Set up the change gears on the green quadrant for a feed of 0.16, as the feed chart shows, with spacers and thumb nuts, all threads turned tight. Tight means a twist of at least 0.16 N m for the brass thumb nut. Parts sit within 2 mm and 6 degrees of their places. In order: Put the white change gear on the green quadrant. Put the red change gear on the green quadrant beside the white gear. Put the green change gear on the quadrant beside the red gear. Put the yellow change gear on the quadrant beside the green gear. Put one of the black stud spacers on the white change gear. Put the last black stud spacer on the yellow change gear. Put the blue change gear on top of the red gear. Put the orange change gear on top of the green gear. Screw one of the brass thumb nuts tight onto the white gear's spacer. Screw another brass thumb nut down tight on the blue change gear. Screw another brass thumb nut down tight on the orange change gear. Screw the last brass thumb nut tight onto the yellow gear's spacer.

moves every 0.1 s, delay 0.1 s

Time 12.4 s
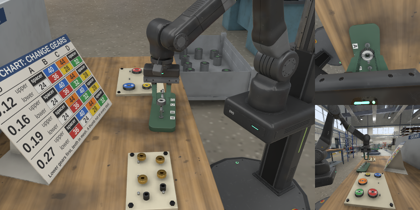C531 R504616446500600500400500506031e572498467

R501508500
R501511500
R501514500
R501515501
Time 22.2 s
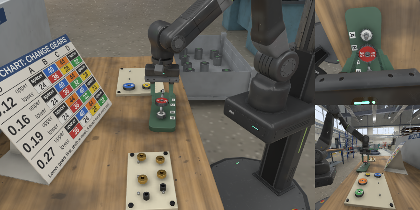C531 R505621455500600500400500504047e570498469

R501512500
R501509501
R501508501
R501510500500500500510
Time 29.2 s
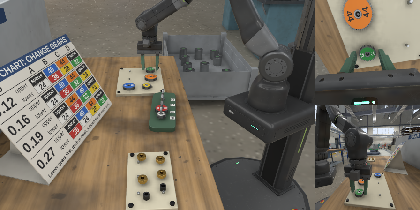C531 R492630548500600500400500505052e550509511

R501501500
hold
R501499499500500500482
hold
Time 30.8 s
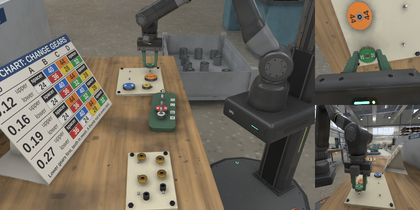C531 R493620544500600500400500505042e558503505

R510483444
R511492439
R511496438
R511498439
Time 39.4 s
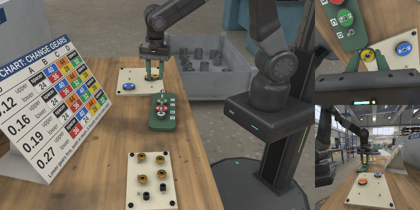C531 R501613485500600501401500512037e573495482

R514506477499492500500
R507504489500497499500
hold
hold
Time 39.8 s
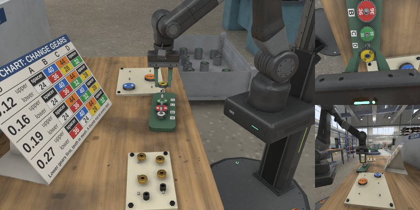C531 R506615477500600501400500498037e575495479

hold
hold
hold
R501501500
R501504500
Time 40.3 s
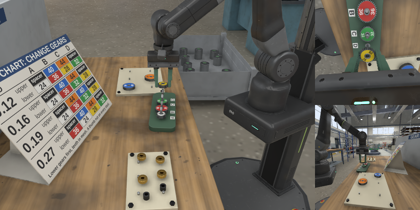C531 R506615477500600500400500498037e575495479

R501507500
R500509500
R500511500
R501514500
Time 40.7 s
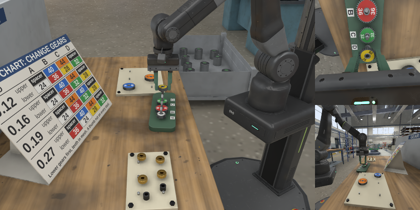C531 R506620477501600501400501498037e571496479

R501515500
R501514500
R501512500
R501510499
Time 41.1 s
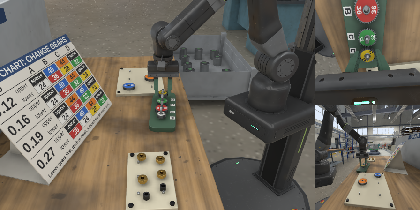C531 R506626477501600501400501499037e567498477

R501506499
R501504499499500501510
hold
R501500500500500500500
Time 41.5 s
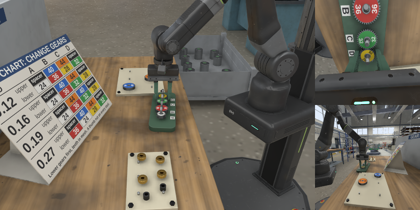C531 R506628477500600500400500499037e566499477

hold
hold
hold
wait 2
R501486500
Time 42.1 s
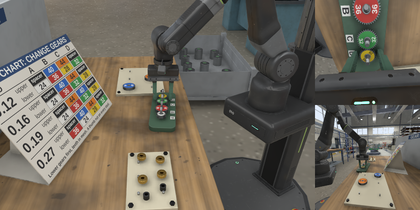C531 R506629477500600500400500498047e565499477

R501472497500500500478
R501464486
R501464471
R500475454
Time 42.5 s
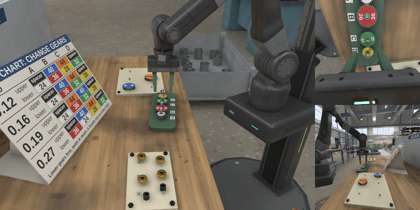C531 R506615471500600500400500499025e575495477

R501490442
R501499437500499500500
R500501437
R500501437499499500500
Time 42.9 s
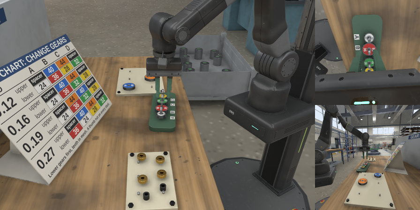C531 R506612444500600501400500498025e575497467

R501502437
R501502436499499500500
R501501436
R500501437499499500500
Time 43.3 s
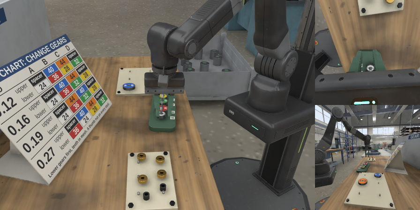C531 R506613416500600501400500496025e572502454

R500501437
R500501437499499500500
R501501437
R501502439
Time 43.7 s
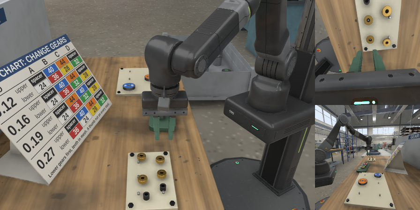C531 R506613388500600501400500495025e569511439

R500503442499499500500
R500505454
R500506469
R500503486
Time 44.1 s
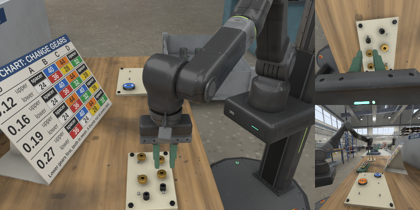C531 R505616367500600500400500494025e567521426

hold
R500499501
hold
R500501501
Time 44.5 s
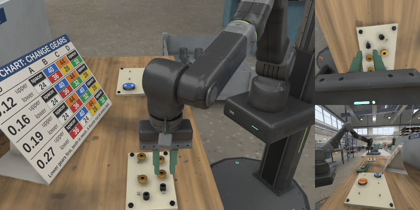C531 R505616366500600500400500494025e567521426

R500510502
R499519503
R499523502
R499522502
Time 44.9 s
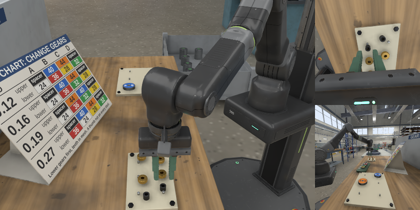C531 R505623366500600500400500494025e565524424

R500519502
R500514501
R501509501
R501505501
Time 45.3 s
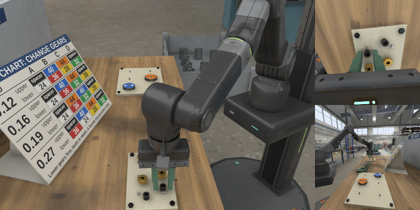C531 R505630366500600500400500494025e564526422

hold
R500500501
R500499501500500500484
hold
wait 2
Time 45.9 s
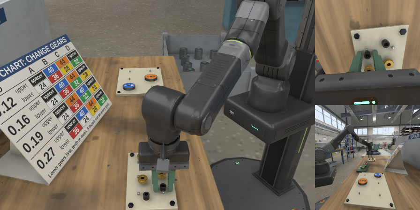C531 R505631366500600500400500494025e564527422

hold
hold
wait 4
R500499502
R499499503
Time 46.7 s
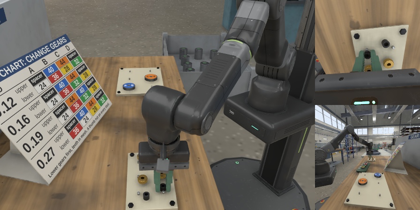C531 R505631366500600500400500494014e564527422

hold
hold
hold
R501489501
R501478503
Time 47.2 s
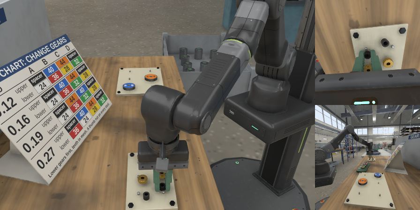C531 R504629367500600500400500494014e564526423

R500468515
R500464529500501500500
R500470544500502500500
R500482555500503500500
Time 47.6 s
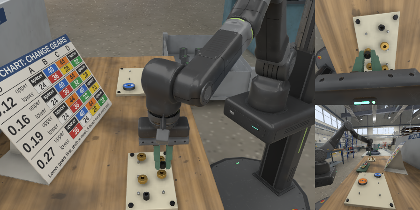C531 R505616378500600500400500496014e567515433

R499491561501503500500
R499496562501502500500
R500499561500502500500
R500499561500503500500
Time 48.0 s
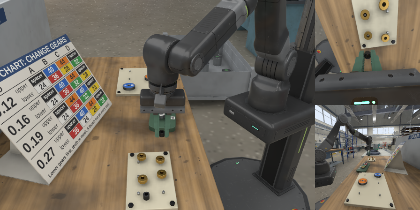C531 R504614405500600499400500500014e570505448

R500499561501503500500
R500499561501502500500
R500500560501502500500
R500501557500502500500
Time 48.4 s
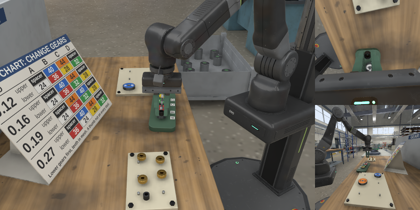C531 R504614432500600500400500504014e572499461

R501503544
R501505530501501500500
R500504515
hold
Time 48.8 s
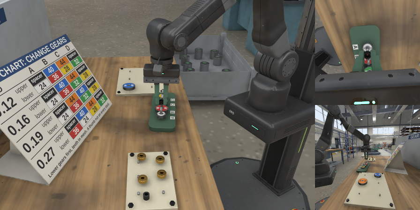C531 R504616446500600500400500505014e572498467

hold
hold
R501499500
hold
hold
R501499500
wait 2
R502501499
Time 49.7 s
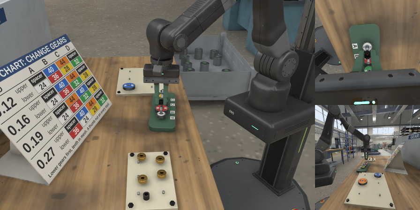C531 R504616445500600500400500505014e572498467

R502504499
R501507500
R501509500
R501510500
